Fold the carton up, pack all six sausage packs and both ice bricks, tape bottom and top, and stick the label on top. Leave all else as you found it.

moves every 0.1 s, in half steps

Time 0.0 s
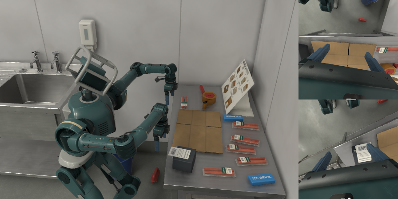C531 R508748549499600500534500594110e468697486 L527737649501600500535500594110e475705697

hold
R500506500 L500506500
R500520500e500518500 L500520500e500518500
R500534500e500534500 L500534500e500534500
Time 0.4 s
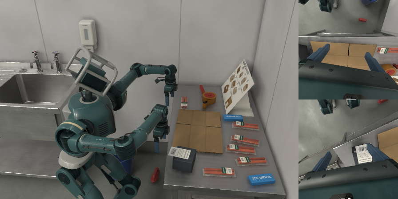C531 R508751549499600500534500594110e468698486 L527741649501600500535500594110e474707697

R500538500e500540500 L500538500e502542499
R500528500e500532500 L500528500e502532499
R500514500 L500516500
hold
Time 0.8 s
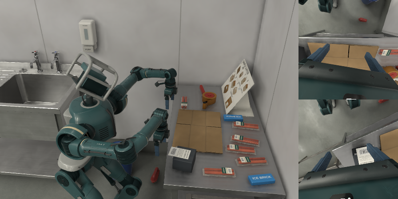C531 R508756550499600500534500594110e468705486 L527745649501600500535500594110e475714697

L500500500
hold
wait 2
B500502504
B501507512
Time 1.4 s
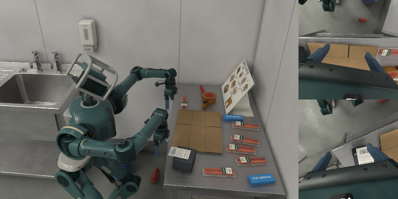C531 R508756550499600500534500594110e469705487 L527746649501600500535500594110e474713697

B502513521
B502519530
B502524538
B503528545
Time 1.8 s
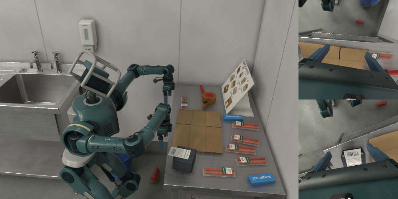C531 R513756565499600500526500597110e480705499 L524745665501600500527500596110e467713709

B503531551
B503534556
R500500500 B503536559
B503537560
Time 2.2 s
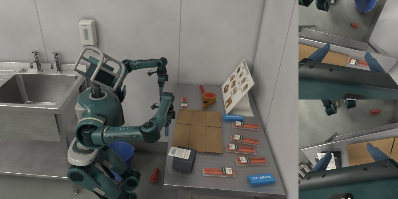C531 R520756596499600500510500600110e497705524 L514746696501600500511500599110e451713730

B503536560
B503535559
B503534556
B503532552
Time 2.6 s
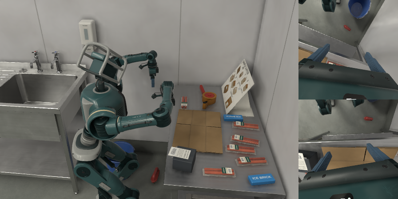C531 R521756629499600499492501600110e512705555 L498746727501600500494500600110e430713749

B502529546
B502524540
B502519532
B502514523
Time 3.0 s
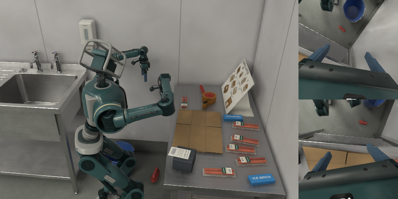C531 R519756652499600499480501598110e518705578 L483746747501600500481500598110e413713760

B501509514
hold
hold
hold
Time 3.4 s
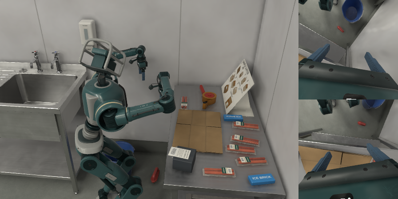C531 R518756657499600499478501597110e519705582 L480746751501600500479500598110e409713763

hold
hold
R514512486497518492460 L523498499502520496475
R528526467495540482460 L549498498507542493500
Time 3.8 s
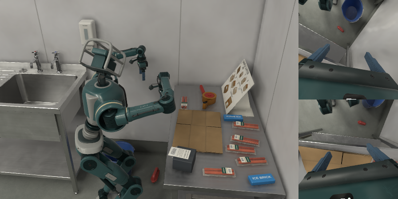C531 R519757656502600498483502598105e519705581 L482745751502600501484500599105e411712763

R545540448496562472460 L579498493511566491500
R553548436497580463460 L600500488513584487500
R553548429503586457460 L612504481516592484500e566446487
R551544428511586455460 L612506474519594485500e571454484
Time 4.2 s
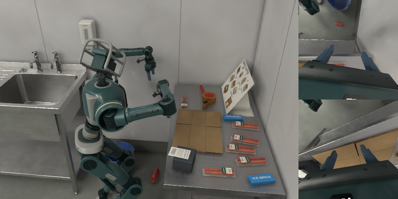C531 R529767643524597490536501593069e519704574 L502746748512599506539489591085e423702761

R544538430518586455461 L611508465520594487500e574466482
R539534433524584453500 L610514456520594487500e577476478
R532530436533578452500 L609518447523594487500e575484476
R524526438542574451500 L606520439524594486500e576490473
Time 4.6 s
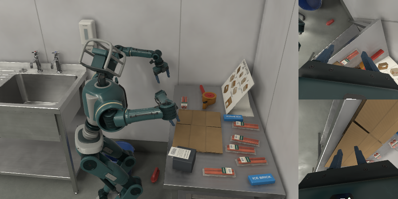C531 R538774628548586483577467554033e519707565 L525748739526596509586473543085e439696756

R517520443550572452500 L602524430524592486500e574494470
R512518449552566456500 L599526425523592484500e573504468
R505510461546552465500 L592530417523590484500e570510468
R499506474537536476500 L586532412523586484500e568514465
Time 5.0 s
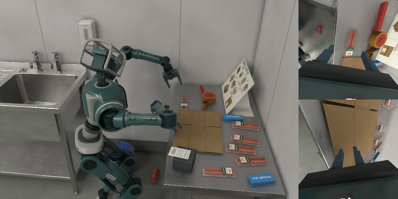C531 R540778618566573485574433498030e519714556 L546754724539592504589463475085e456696749

R499502488520520487500 L577532406524584482500e565520464
R499502496507506496500 L571534400524582482500e561524462
R500500500 L564536397523580480500e560528460
R500500500500500500500 L558536392522578478500e556528458
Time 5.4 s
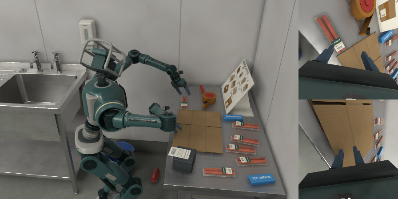C531 R540778616569571486569429486030e518716554 L562761703549587493553464423085e469701741

L551534389522576476500e551528457
L545534386521574474500e549536455
L535534383521572474500e544534454
L530532382520568472500
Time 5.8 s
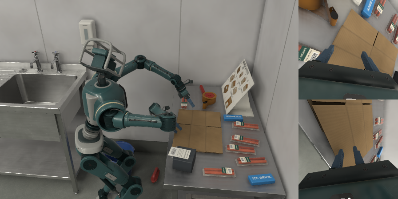C531 R540778616569571486569429486030e518716554 L571769679555580478498475403085e480708731

L523530379518566469500
L515528382516564470500
L507522402514552474500e526530459
L504514430508536480500e516516470
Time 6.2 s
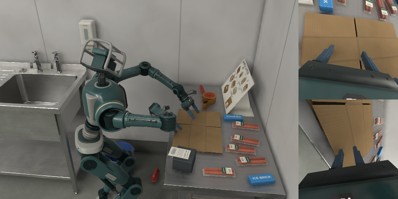C531 R540778616569571486569429486030e518716554 L575775655557573462452492413085e487716721

L502506463504518488500e507510486
Le502504496
hold
L500500500
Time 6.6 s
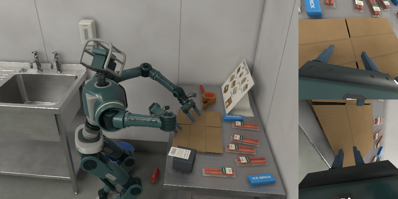C531 R540778616569571486569429486030e518715554 L575776650557571459445496417085e488717719

hold
hold
R500502500
R499506503
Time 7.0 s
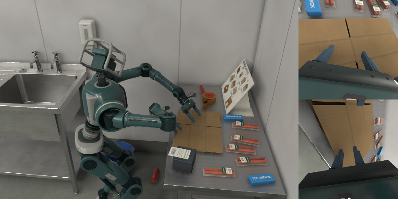C531 R540778616569571486569429486030e518716554 L575776650557571459445496417085e488717719

R499510506500498500500
R499512506
R498512501
R500512500
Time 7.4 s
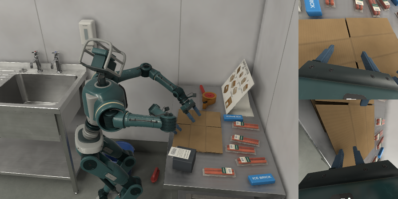C531 R540781617569571486569429486030e519717555 L575776650557571459445496417085e488717719

R500510500
R500508500
R500506500
R500506500
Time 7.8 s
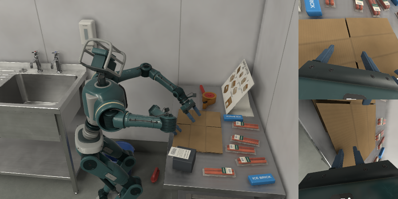C531 R540782617569571486569429486030e519718556 L575776650557571459445496417085e488717719

R500508500
hold
R500500500
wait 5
R497490502 L497518507
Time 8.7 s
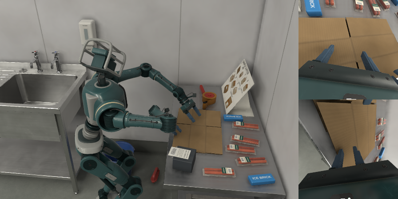C531 R540783617569571486569429486030e519718556 L575776650557571459445496417085e488717719

R488482503 L495534511
R469486508 L497542509
R456500510 L499536503
R467514508 L500528500
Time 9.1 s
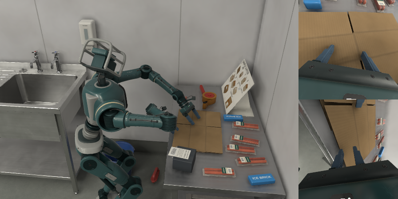C531 R534781618569571486569429486030e519718558 L575782652558570459445497417085e488721719

R486522504 L497526499
R498526501 L497532499
R503522501 L497534499
R504512499 L497536499
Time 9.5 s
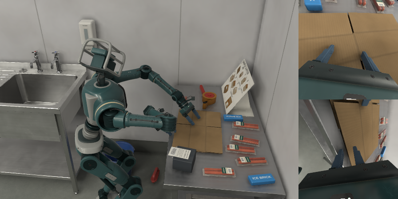C531 R532785619570571486569429486030e520721560 L575783652560569459445498417085e488721719

hold
hold
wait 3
R504502502
R506502501
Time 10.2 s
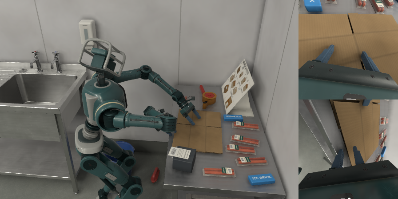C531 R532785619570571486569429486030e520721560 L576783651560568458445498417085e488722719

hold
hold
hold
R509504499 L491540501
R515504497 L491542501503500508500
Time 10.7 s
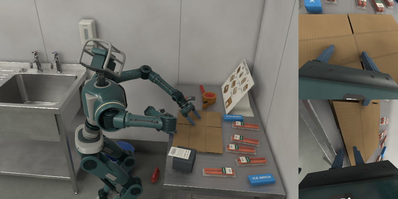C531 R532785619570571486569429486030e520721560 L576783651560568458445498417085e488722719

R518504498
R521502498
R519496497
R515490497
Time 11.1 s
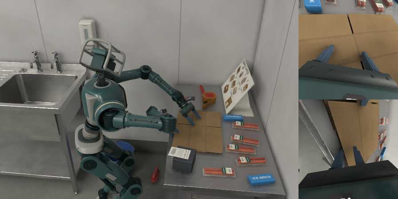C531 R536785618569571487570429486031e519721558 L575783651561567458444498417085e488722720

R513482498
R513474498
R519462497499502496500
R528452496
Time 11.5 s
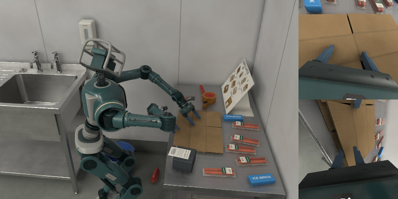C531 R537779617570570486569429487031e519717556 L575783651561567458444498417085e488722720

R540446495
R549452494502500499497
R547486495499500491500
R542522494497500481497
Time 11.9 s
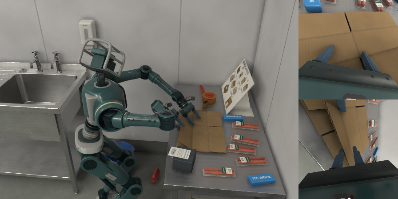C531 R545773616572568485566426487027e518713553 L575783651561567458444498417085e488722720

R540544495496500479500
R542544494497502481493e506524516
R537538494499502484500e504518514
R530530494498500487491
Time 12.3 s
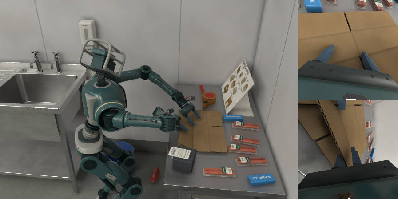C531 R552781615580557484556418488016e519718556 L576783651561567458445498417085e488722720

R519522497
R511518498499500498488
R503514501
R498516501
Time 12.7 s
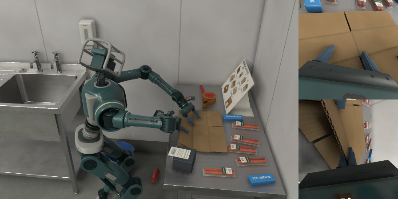C531 R554782614583554484553416490004e519719557 L575783651561567458445498417085e488722719

hold
R498518501
hold
R498518501
hold
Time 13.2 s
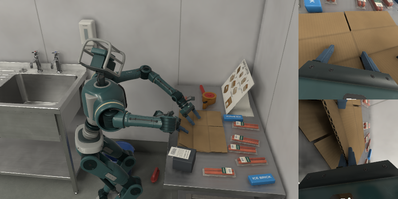C531 R553782614584552483551415491004e519720558 L575783651561567458445498417085e488722719

hold
L494522516503494515475
L493498536502486521500
L483464562498480526500e482460534
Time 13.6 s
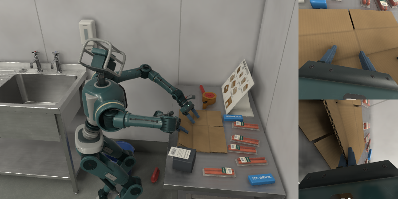C531 R553782615584552484551414491004e519720558 L575782654559571461448496414071e488720721

R497512499502502511500 L469432583494474528500e466440554
R497486495491500511500 L453420589493472526500e454432562
R496454491481498511500 L436430588494470528500e445446565
R496406493471498503500 L426436588495470525500e436450566
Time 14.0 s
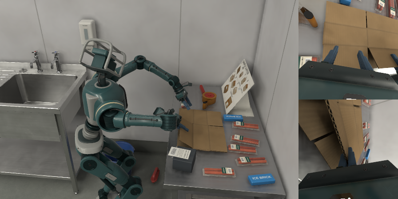C531 R553776614582554480555416498003e519716557 L563766675550581470472483406060e478708733

R492376498462498497500e493398533 L417444589495472525500e429456564
R495362511458496492500e484376549 L413448586494472528500
R499362517456492488500e471374553 L413448586493472526500
R503366522452486486500e465394545 L412448585495472525500
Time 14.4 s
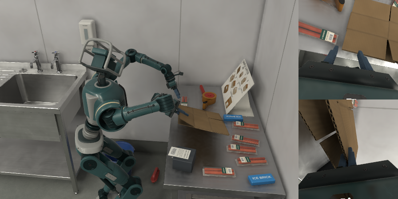C531 R553747616586540469548417527003e515692565 L545755693541588476495475403060e463700746

R503370529448480484500e461412535 L414450584495472525500
R501382533446474483500 L430458568496476522500
R497394538445468482500 L449470550497482517500
R490404550442468486500 L472484526
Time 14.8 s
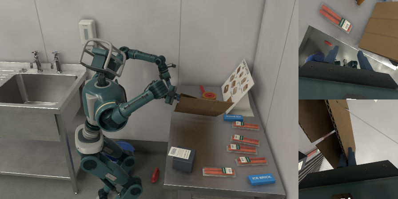C531 R553725622594521475532429562003e507675571 L532748705533592478513473405060e449698754

R483412562440472489500
R474428570439476488500 L498500501501500502500
R464446572439478488500
R454464579436482487500
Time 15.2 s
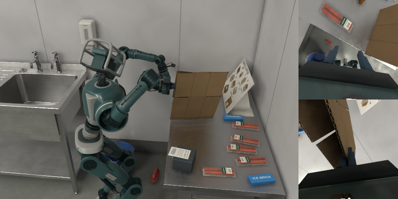C531 R547708638599504489511469594003e497664581 L531747706532592479514473405060e448698754

R451478581436488487500
R459494568449494488500
R472504555465498490500
R481516554482498495500
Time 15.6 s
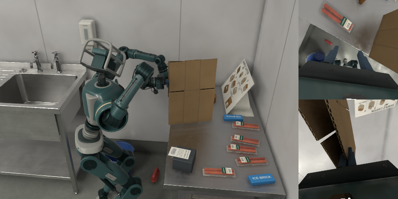C531 R539707653600493494506502600003e489662597 L531747706532593479514474405060e448698754

R484524559497498499500
R489522545511500502500
R495516525521500503500
R499516503535498506500
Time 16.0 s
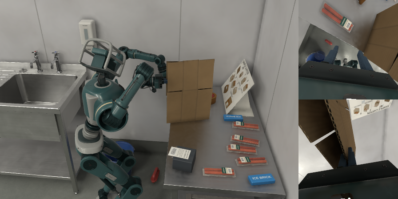C531 R537710661600495494506492599003e489666606 L531747706532592479514474405060e448698754

R503524493545498511500
R508532480552498516500
R509536470553498518500e528506462
R508542466548498518500e516498463
